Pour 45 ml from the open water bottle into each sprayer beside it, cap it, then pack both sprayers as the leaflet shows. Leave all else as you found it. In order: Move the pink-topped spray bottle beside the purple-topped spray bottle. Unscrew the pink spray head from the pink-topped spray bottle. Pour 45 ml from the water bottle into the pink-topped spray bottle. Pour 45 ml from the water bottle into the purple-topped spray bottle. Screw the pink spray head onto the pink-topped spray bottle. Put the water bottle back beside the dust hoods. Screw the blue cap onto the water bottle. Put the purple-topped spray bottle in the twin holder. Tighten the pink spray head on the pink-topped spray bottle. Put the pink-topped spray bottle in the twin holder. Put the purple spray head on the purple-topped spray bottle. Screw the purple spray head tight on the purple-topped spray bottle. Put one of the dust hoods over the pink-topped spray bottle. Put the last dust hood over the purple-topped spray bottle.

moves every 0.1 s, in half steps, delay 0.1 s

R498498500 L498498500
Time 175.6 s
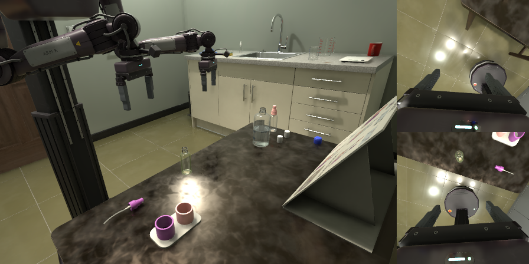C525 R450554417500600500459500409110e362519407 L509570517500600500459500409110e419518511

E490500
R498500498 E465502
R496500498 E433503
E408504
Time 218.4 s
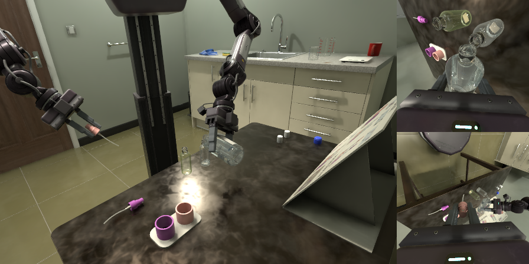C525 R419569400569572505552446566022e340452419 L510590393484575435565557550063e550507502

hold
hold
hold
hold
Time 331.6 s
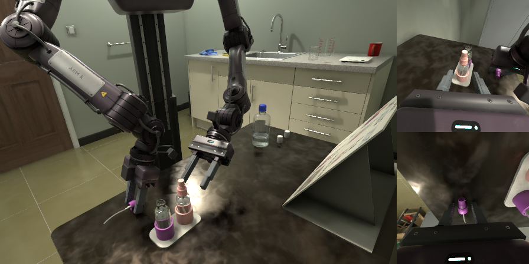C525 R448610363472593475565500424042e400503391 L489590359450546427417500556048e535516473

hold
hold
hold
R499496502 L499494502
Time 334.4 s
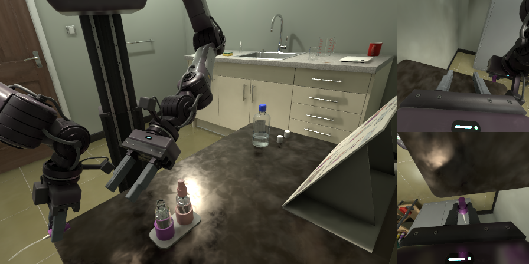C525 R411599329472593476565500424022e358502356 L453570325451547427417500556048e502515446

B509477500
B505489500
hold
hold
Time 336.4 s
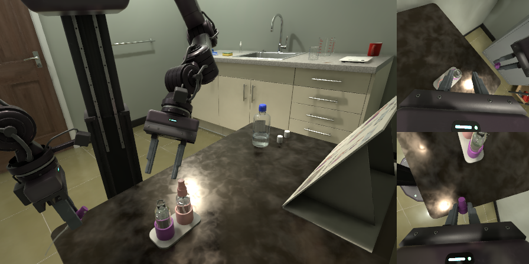C525 R436585332530595508550492414022e348503355 L479573349477583449404471496044e502509462

R592452526528512445500 L576540577545462509500
R590450527528512445500 L561542565538470506500
R589450525527514447500 L541532545528478506500
R587450522527514447500 L523520527515488504500
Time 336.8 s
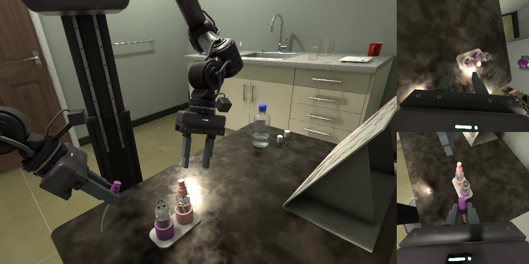C525 R456575337565573521538493408022e349507360 L494581364483594471412472462044e502510460

R576454519526512453500 L511510513508494502500
R564458518522510460500
R544470512514508471500
R525482507509504482500
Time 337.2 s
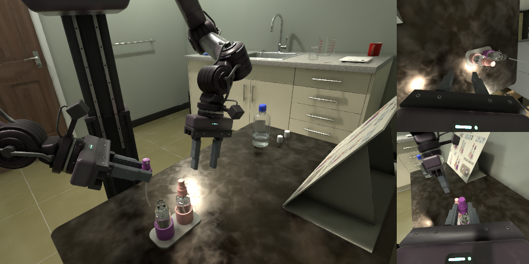C525 R473565341586543526529499404022e355511365 L497583366482595476414473457044e503510459

R509490505505502491500
R501496502
hold
hold
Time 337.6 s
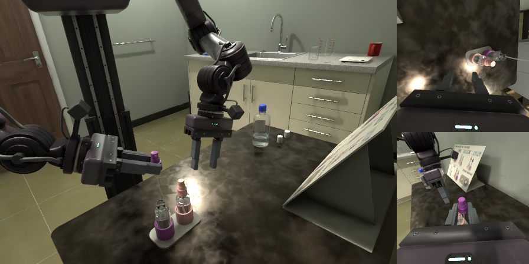C525 R475564342589537525527500404022e356511366 L497583366482595476414473457044e503510459

hold
hold
L498500501
hold
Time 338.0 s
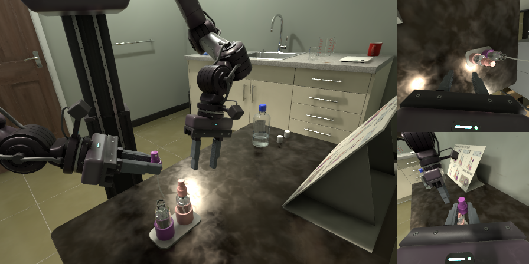C525 R475564342589538525527500404022e356511366 L497583366482595476414473457044e503510459

hold
L498498501
hold
hold
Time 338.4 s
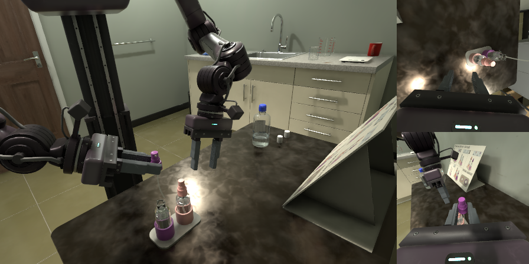C525 R475564342589538525527500404022e356511366 L497584366482595476414473457044e503510459

R496500501
R493502502
R491508502501500498500
R489514501501500496500
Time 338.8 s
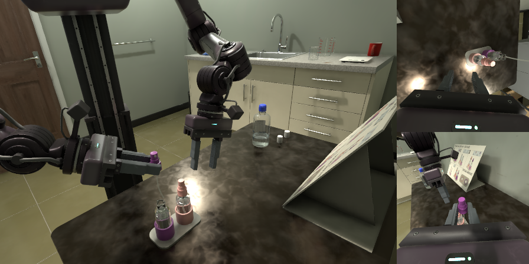C525 R474564342589537525527500404022e356511366 L497583366482595476414473457044e503510459

R493518502
R498524501
R502530501
R504534501
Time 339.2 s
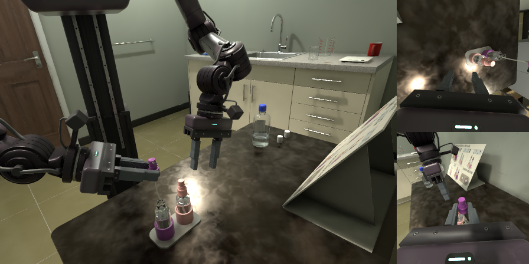C525 R473569342590536526527500404022e358512366 L496583366482595476414473457044e503510459

R504540501
R504542501
R500540500
R499536502
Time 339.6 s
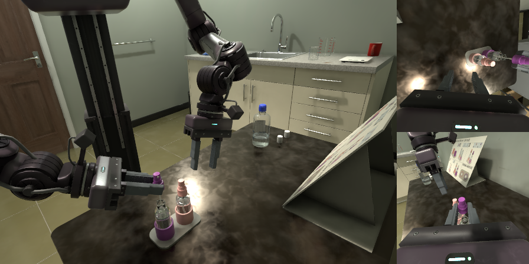C525 R474579342590536526527500404022e364512364 L497583366482595476414473457044e503510459

R498526501
R498514501
R498506499
hold
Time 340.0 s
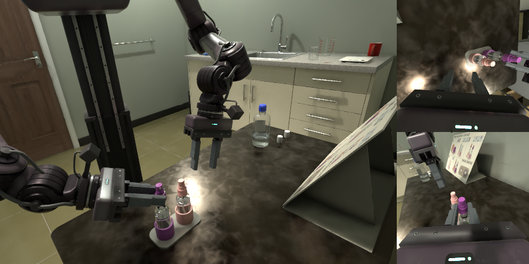C525 R474584341590536525527500404022e367511363 L497583366482595476414473457044e503510459

hold
hold
hold
hold
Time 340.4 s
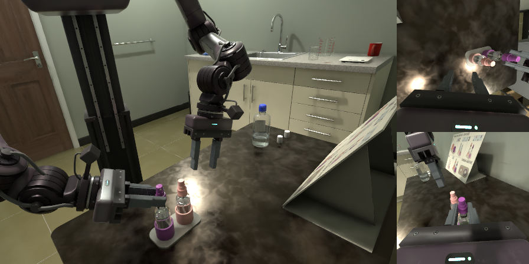C525 R475584341590536525527500404022e367511363 L497584366482595476414473457044e503510459

R496500501
hold
hold
hold
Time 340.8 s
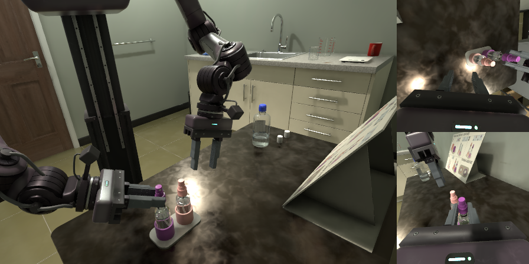C525 R474584341590536525527500404022e367511363 L497584366482595476414473457044e503510459

R499498502500500506500
R501496502500500515500
R501496502502500523500
R500498500503500528500
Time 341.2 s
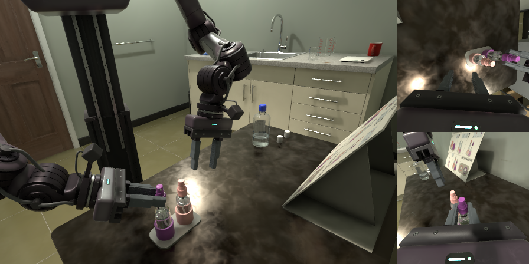C525 R475584341587543526527503404022e366511363 L497584366482595476414473457044e503510459

R500500500501498519500
R499504502501498511500
R498504501501500504500
R494502500
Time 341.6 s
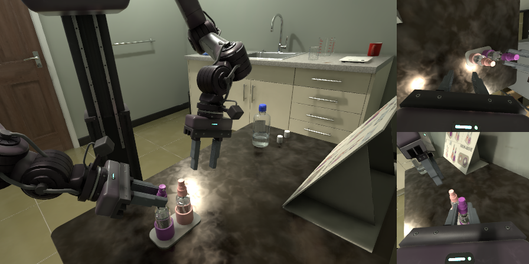C525 R475585341580553527527508404022e367511362 L497584366482595476414473457044e503510459

R491502502
R493500502499500498500
R495500503500500494500
R496500501499500489500
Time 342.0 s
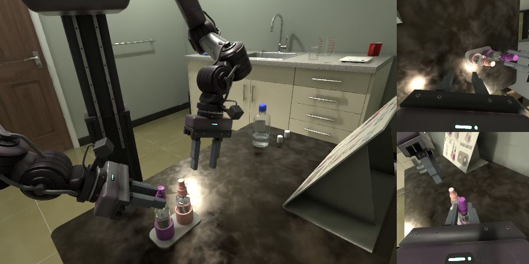C525 R474585341581552526527507404022e366511362 L497583366482595476414473457044e502510459

R498500501499500483500
R497500503499500481500
R499500504499500483500
R499500502498500485500
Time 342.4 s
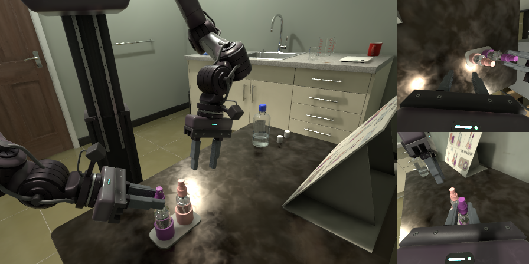C525 R474585341587543526528503404022e367511363 L497584366482595476414473457044e503510459

R500500500499500487500
R500498500498500491500
hold
hold
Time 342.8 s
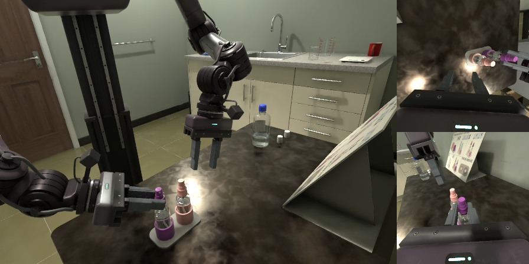C525 R474586341590536526528499404022e369511362 L497584366482595476414473457044e503510459

R498500501
R499502502
R499504502
R498504501
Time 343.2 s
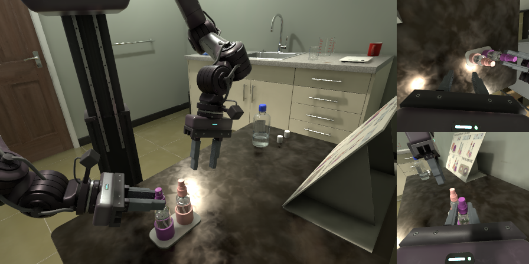C525 R474586341590536526528499404022e369511362 L497583366482595476414473457044e503510459

R498504501
hold
hold
hold
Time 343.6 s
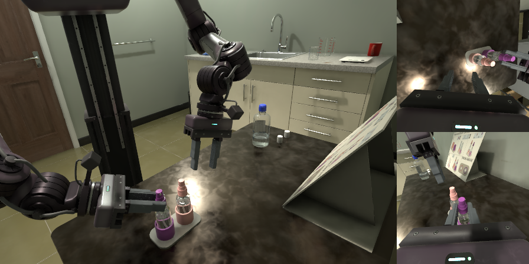C525 R474587341590536526528499404022e370511362 L497584366482595476414473457044e503510459

R498498501500500500527 L498498501500500500496
hold
hold
hold
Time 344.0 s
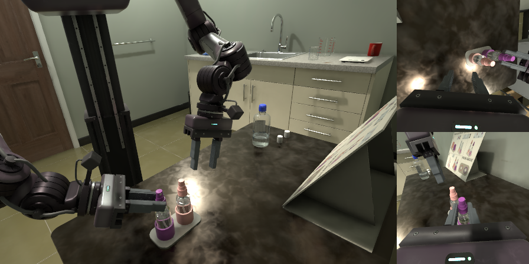C525 R474587341590536526528500404022e370511362 L496583366482595476414473457042e502510459

hold
hold
hold
hold
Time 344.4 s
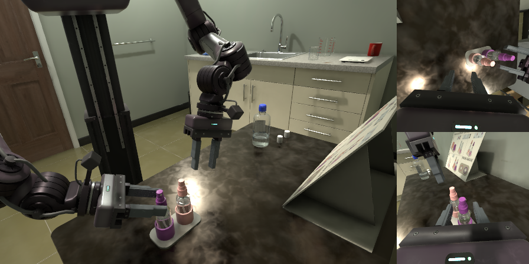C525 R474587341590536526528500404049e370511362 L496583366482595476414473457040e502510459

R499502502 L494496498502498499500
R499504502499500502500 L488488492504492499500
R502508501499500504500 L475480478509480498500
R501516502498500506500 L459476461515466498500
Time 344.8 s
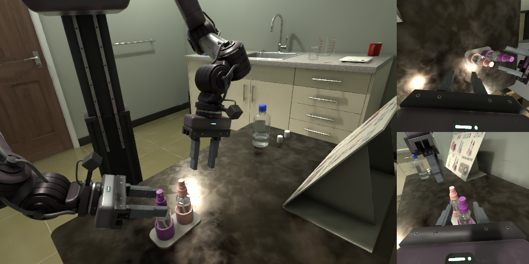C525 R474588341589537526528500404049e371511362 L495582365484596477416475452040e500512456

R503522503498500508500 L443476445520454495500
R506528502498500508500 L433480429525446492500
R506528502497500510500 L429486426525446492500e397520386
R505524504497500510500 L432494431521450491500e418504406
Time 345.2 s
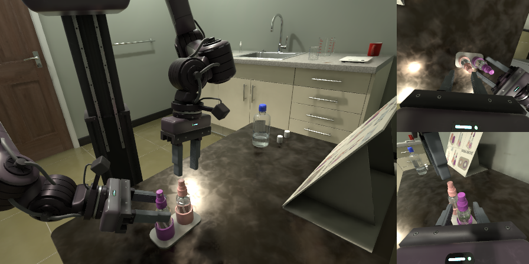C525 R476594342587542525528500404049e376510361 L483578351494599489438487422040e483518434

R503518505498500508500 L445498451517460492500e459494432
R503510505 L467498470510472493500
R503504505499502502500 L485498487505484497500
R501502504 L497498497
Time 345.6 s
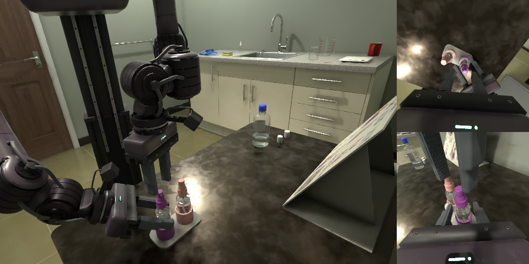C525 R477597342585546525528500404049e379510361 L473577341501600500461500408040e476517424

L498498499500500500500
hold
hold
hold
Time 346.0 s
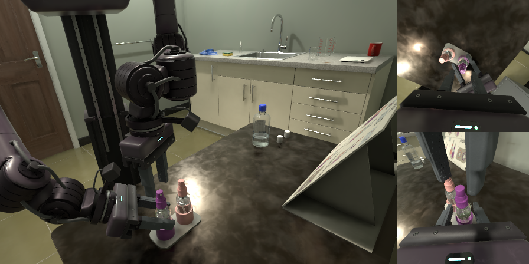C525 R477598342585547524527500404049e379510361 L472577341500600500462500408040e476517423

hold
R501496502 L501498504
hold
hold
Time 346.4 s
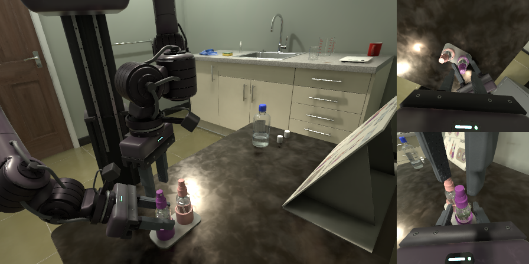C525 R477598342585547524527500404049e379510361 L472577341500600500462500408040e476517424

hold
R499498502500500500476
hold
hold
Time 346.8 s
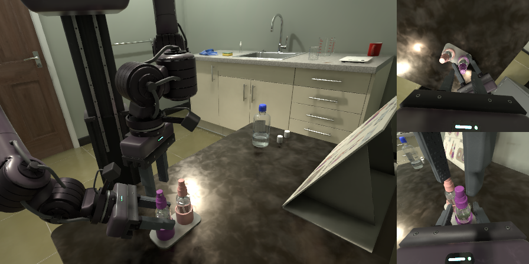C525 R477598342585547524527500404049e379510361 L472577341500600500462500408040e476517424

R499498504
hold
hold
hold
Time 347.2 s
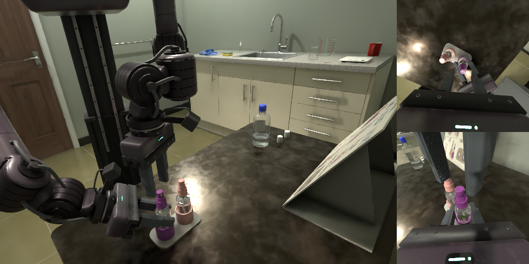C525 R477598342585547524527500404033e379510361 L472577341500600500462500408040e476517424

hold
L502506501
L502516501
L502528499
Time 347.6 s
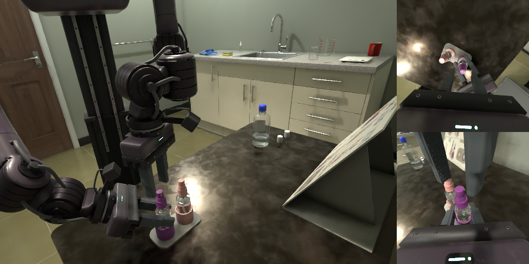C525 R477598342585547524527500404033e379510361 L473578341500600500462500408040e478517423

L502538501499500502500
L501538502
L501530502
L501520502
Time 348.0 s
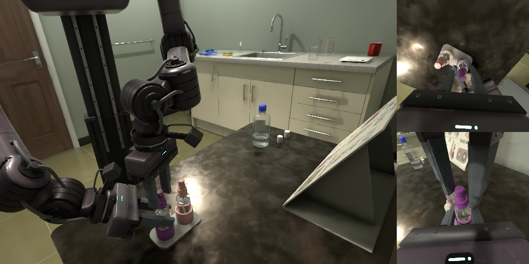C525 R477598342585547524527500404033e379510361 L473586341500600500462500408040e485516423

L499512502
hold
hold
hold
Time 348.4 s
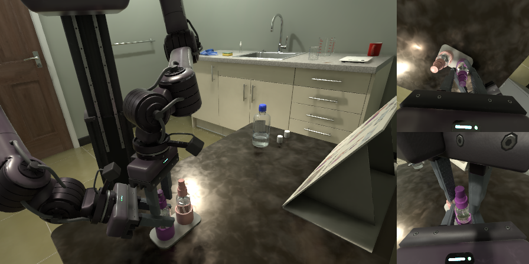C525 R477598342585547524527500404033e379510361 L473589341500600500462500408040e486516423

L499498502500500500473
hold
hold
hold
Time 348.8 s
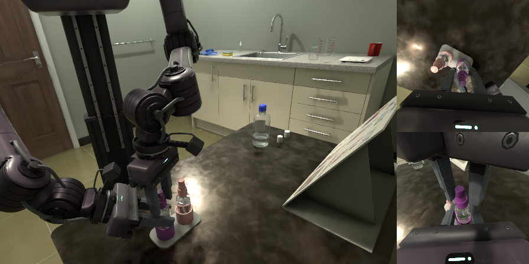C525 R477598342585547524527500404033e379510361 L473589341500600500462500408040e486516423

hold
hold
hold
hold
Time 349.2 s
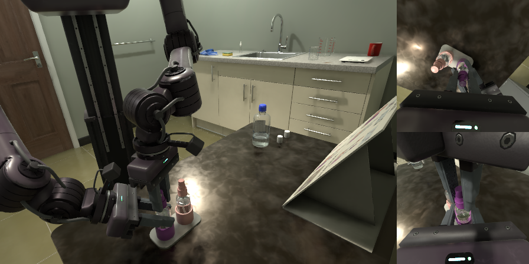C525 R477598342585547524527500404033e379510361 L473589341500600500462500408022e486516423

L498500501498522499500
L498500501498564499500e532488476
L498500499498594499500
L500500500500604500500
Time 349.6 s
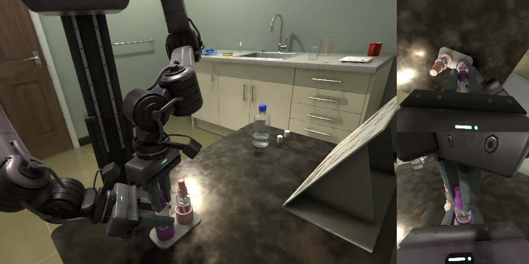C525 R477598342585547524527500404033e379510361 L473589341500600500435500424022e491514419

L499500502500606500500
L499500502498604499500
L499500502498604499500
L499500502498604499500
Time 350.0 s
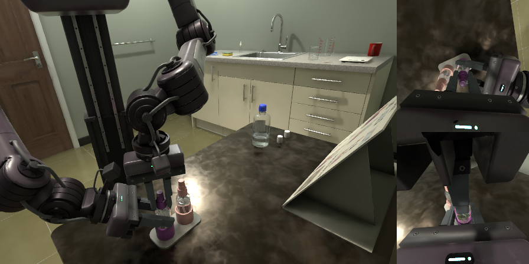C525 R477598342585547524527500404033e378510361 L473589341500600500400500493022e499509413

L501500502498604499500
L501500502498604499500
L502500501499604498500
L502500501499604498500
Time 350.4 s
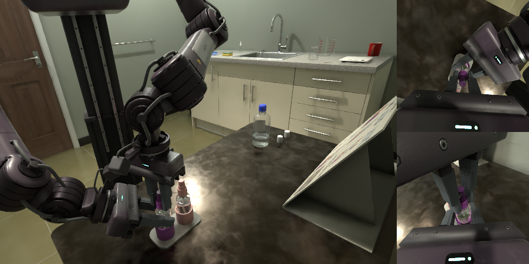C525 R477598342585547524527500404033e378510361 L473589341499600500426499567022e506504407

L502500501498602499500
L502500501498602499500
L502500501499604498500
L502500501499604498500
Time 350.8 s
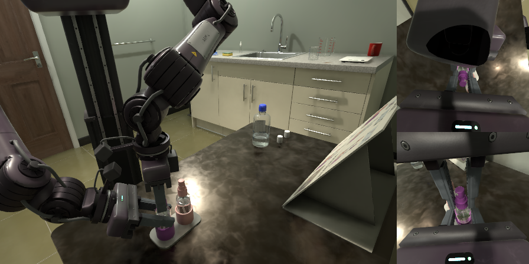C525 R477598342585547524527501404033e378510361 L473589341499600500495500600022e510498403

L502500499498602499500
L502500499498602499500
L502500499498604499500
L502500499496604499500
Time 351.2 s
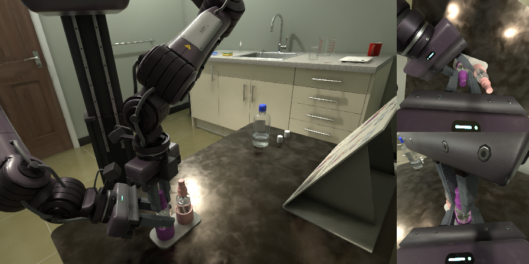C525 R477598342585547524527501404033e379510361 L473589341499600501568500574022e513492398

L502500499496602499500
L501500498498602499500
L501500498498604499500
L501500498498604499500
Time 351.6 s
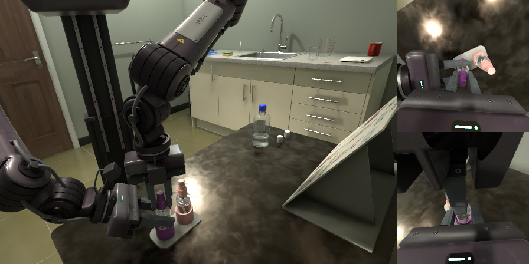C525 R477598342585547524527501404033e379510361 L473589341499600501600501504022e515487393

L499500498498604499500
L499500498498604499500
L499500498498604499500
L499500498498602499500
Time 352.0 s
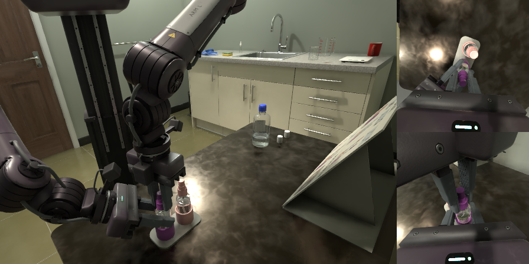C525 R477598342585547524527501404033e379510361 L473589341500600501573501431022e515480388

L498500499498602499500
L498500499498604499500
L498500499498580499500
L498500499500538500500
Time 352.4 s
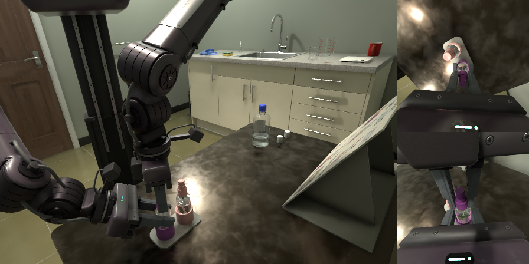C525 R477598342585547524527500404033e378510361 L473589341500600500505500400022e514474384

hold
hold
L498498501498500499514
hold
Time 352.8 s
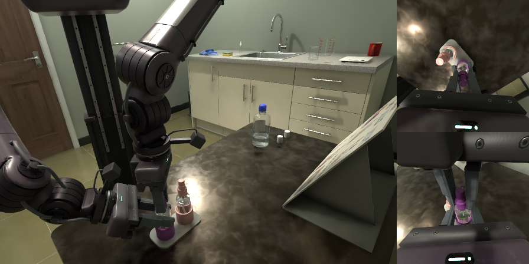C525 R477598342585547524527500404033e378510361 L473589341500600500495500400022e513474383

hold
hold
L499500502500492500500
L499500502500456500500
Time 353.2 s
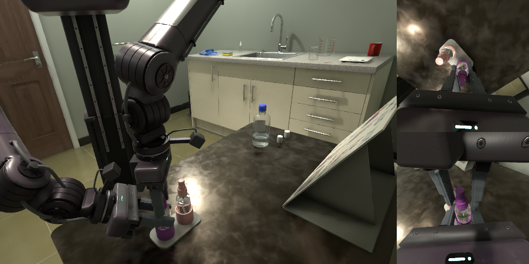C525 R477598342585547524527500404033e378510361 L473589341500600500496500400036e513474384

L499498502500420500500
L499498504500404500500
L499500504500400500500
L499500502500400500500
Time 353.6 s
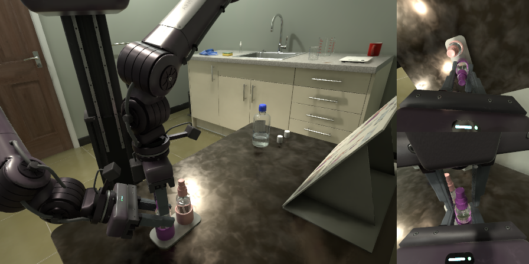C525 R477598342585547524527500404033e378510361 L473589341500600500553500415036e514480388

L499498502500400500500
L499498502498400499500
L499500502498402499500
L499500502500402500500
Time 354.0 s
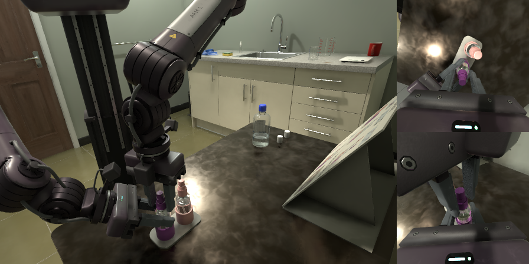C525 R477598342585547524527500404033e378510361 L473589341500600500597500476036e515486393

L499498502500400500500
L499500502500400500500
L499500502500402500500
L499498502500402500500
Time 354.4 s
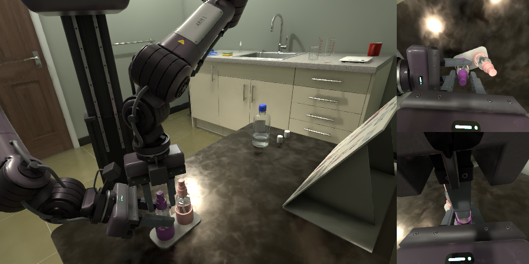C525 R477598342585547524527500404033e379510361 L473590341500600500587500549036e513492397

L502498499500400500500
L507498496499398498500
L512500495499396496500
L499502502500400500500
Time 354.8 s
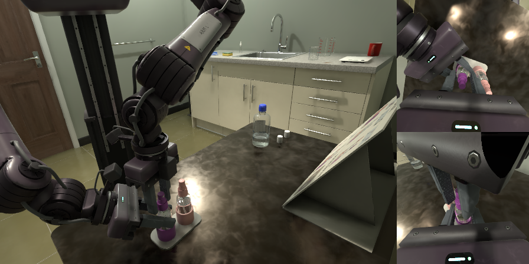C525 R477598342585547524527500404033e379510361 L473589341500600500529500596036e511497402

L498498501500400500500
L498498501500400500500
L498498501500400500500
L499500502500400500500
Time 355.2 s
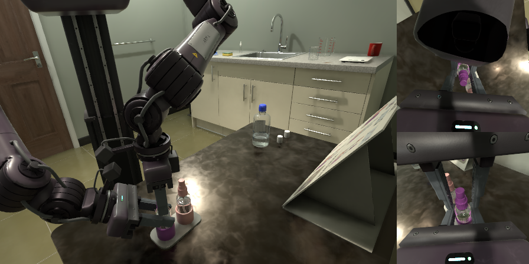C525 R477598342585547524527500404033e378510361 L473589341499600500455500589036e507502407

L499500502500402500500
L498498501500402500500
L496498499500408500500
L499500502501442498500
